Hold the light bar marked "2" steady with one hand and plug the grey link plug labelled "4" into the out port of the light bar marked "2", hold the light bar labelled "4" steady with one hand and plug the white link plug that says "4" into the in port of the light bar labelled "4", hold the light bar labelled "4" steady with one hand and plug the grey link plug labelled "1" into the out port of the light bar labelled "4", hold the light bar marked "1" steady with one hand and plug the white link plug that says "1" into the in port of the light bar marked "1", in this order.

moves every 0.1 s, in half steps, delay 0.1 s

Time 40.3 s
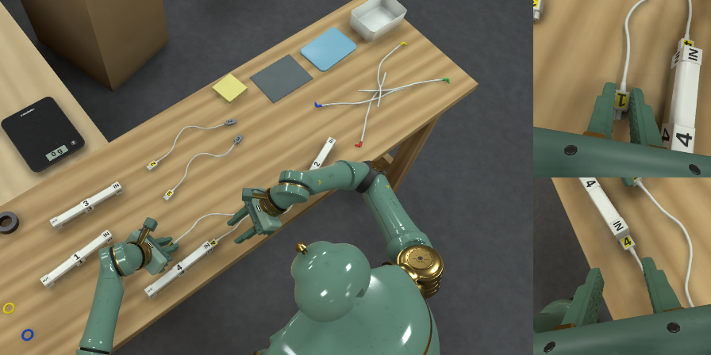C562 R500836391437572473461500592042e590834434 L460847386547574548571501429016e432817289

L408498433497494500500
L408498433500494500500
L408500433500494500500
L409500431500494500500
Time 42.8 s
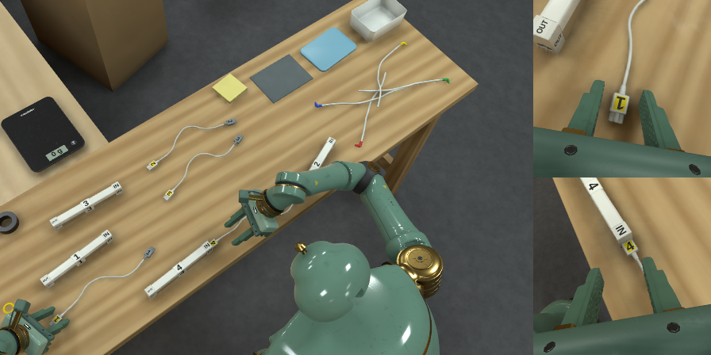C562 R497837388437573472459500591042e586834433 L398849341540574554580500440038e435814270

R413504436498482503500 L563466552500494500500
R409504434499480504500e413498449 L566472555500494500500
R408502433500480503500e413494442 L567474557500494500500
R408504433500482503500 L567476557501494498500
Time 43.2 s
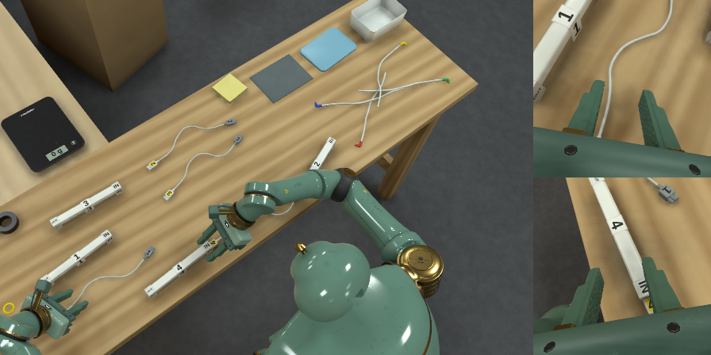C562 R482837378441572464449501586042e569833425 L408843350538574555582500443038e437813267

R411504435498482503500 L568478556501494498500
R419502441498484503500 L562482551
R434502451499486504500 L552482541502496501500
R452500465500490503500 L536486528
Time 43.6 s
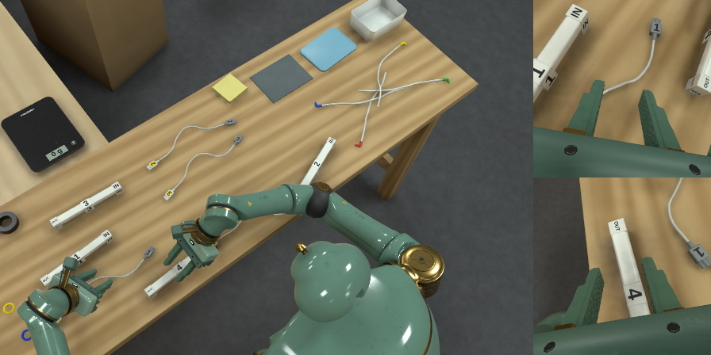C562 R461838363446571454436501577042e552829412 L423838363536575556584500446038e436812268

R470500479 L522492517501498498500
L509496507
R498498499
hold
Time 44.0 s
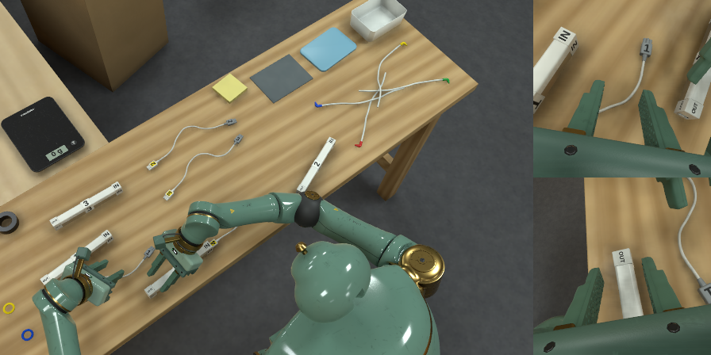C562 R454839358448571452433501574042e547827406 L429837367535574557585500448038e436812270

hold
R493514492499498502500
R486530486
R487536487
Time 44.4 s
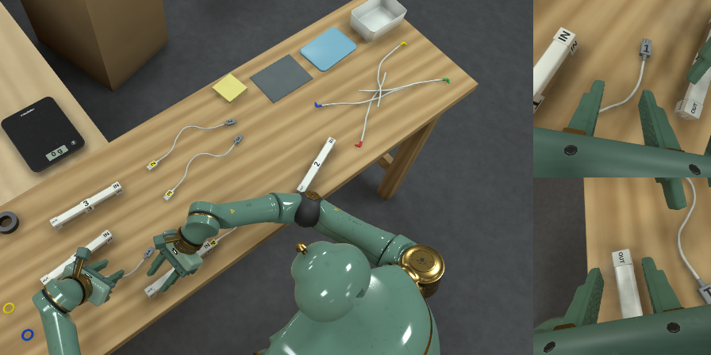C562 R453840357448570452432500574042e547827405 L429837367535574557585500448038e436812270

R495530493502500501500
R500520497
R501510498
R500504500
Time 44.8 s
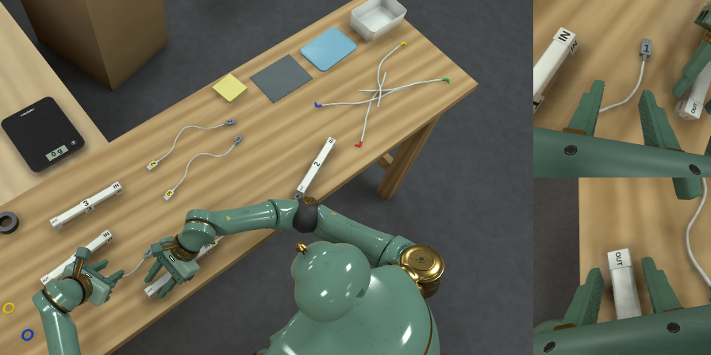C562 R452846356447570452432500573042e546831403 L429837367535574557585500448038e436812270

hold
hold
R501498498500500500460
R501498498500500500460
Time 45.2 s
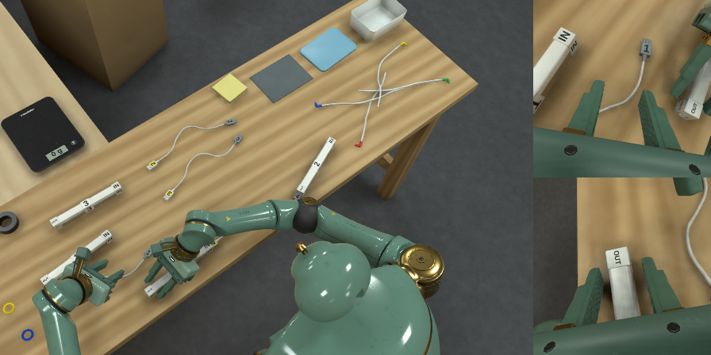C562 R451847356447570452432500573042e546831403 L429837367535574557585500448038e436812270

R501498498500500500476
hold
hold
R501494498
R501488498
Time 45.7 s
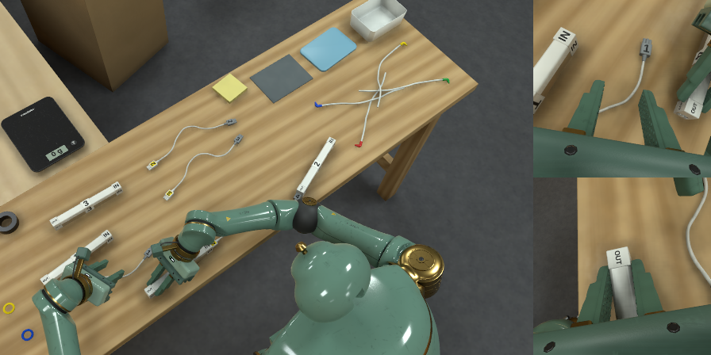C562 R451847356447570452432500573022e546831403 L429837367535574557585500448038e436812270

R501484498
R500482500
R502488501
hold
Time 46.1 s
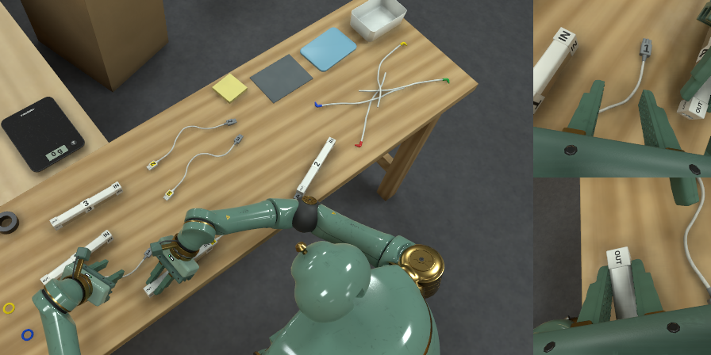C562 R451844355447570452432500573022e546830403 L429837367535574557585500448038e436812270

hold
R501498498
R504498501500498500500 L503498500
R518498516500496500500 L509500505
R534498537500494500500e527514531 L517500511
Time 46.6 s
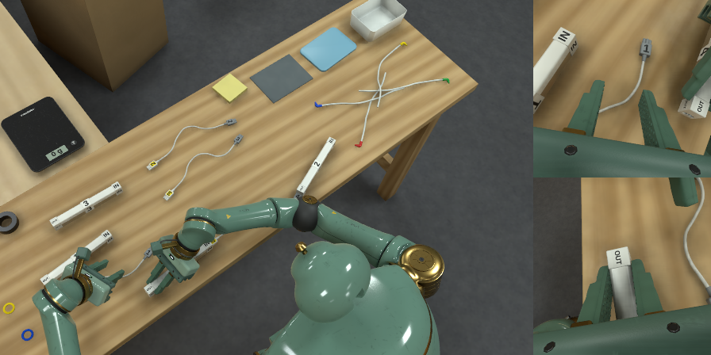C562 R452844356448570451432500573022e546829404 L429837367535574557585500448038e436812270

R554498560500490500500e541518548 L526502518
R567500573500488500500 L533502523
R574500581501486498500 L536502526
R575500582501486498500 L534502524
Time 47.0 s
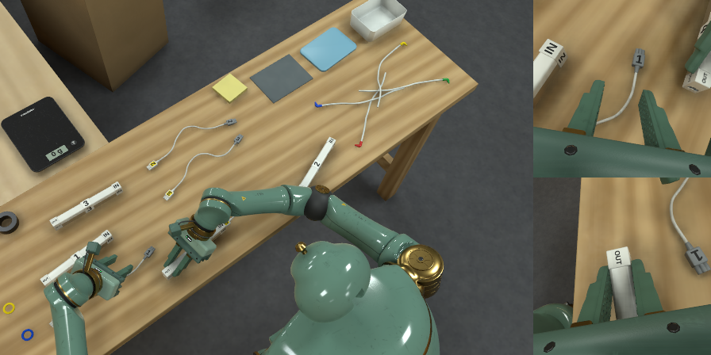C562 R463844369450569448427499568022e554833413 L434837371535574557585500448038e435813271

R574498581501486498500 L534504524
R574498581500484500500 L534504524
R575498582498484499500 L533502523
R575500582500486497500 L528502519
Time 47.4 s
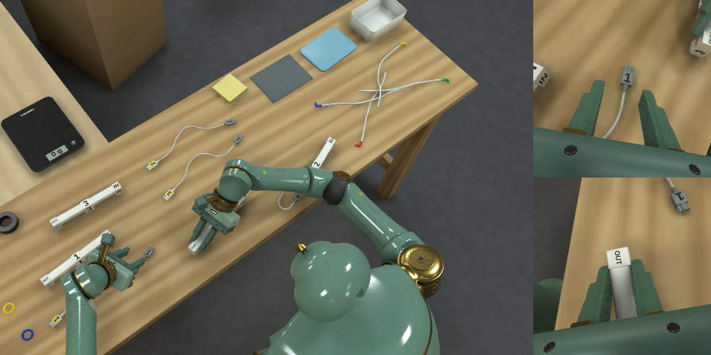C562 R476844384455570444421499562022e568833425 L440838376535574557585500448038e434813275

R575500582501486498500e561492533 L522502514
R574500581501486498500e557492527 L517500508502500501500
R569502577500486500500 L510500503
R559506567500488500500
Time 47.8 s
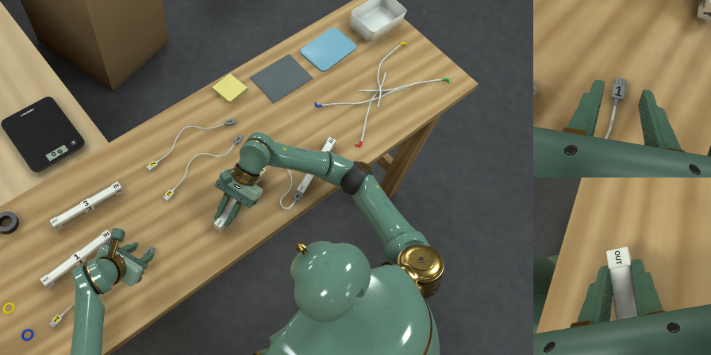C562 R493844404462570439415500553022e581832432 L446839379535574557585500448038e434814277

R544512547501492498500
R529514531501494498500
R516510515
hold
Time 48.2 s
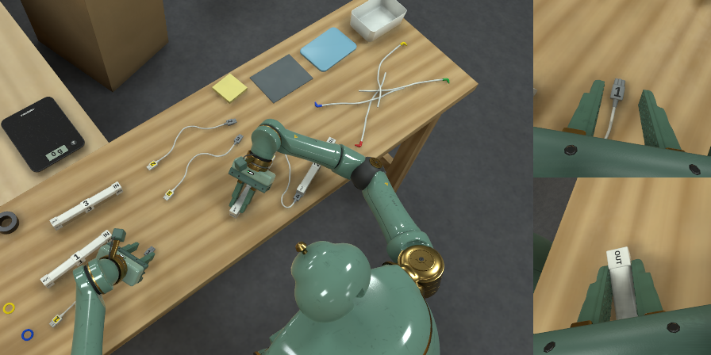C562 R501847413466570437412500548022e588830435 L446839379535574558585500448038e434814277

L500498500
R500500500
L502502501
L504520508499502502500
L509542515497504500500e498504516
L507546513498504499500
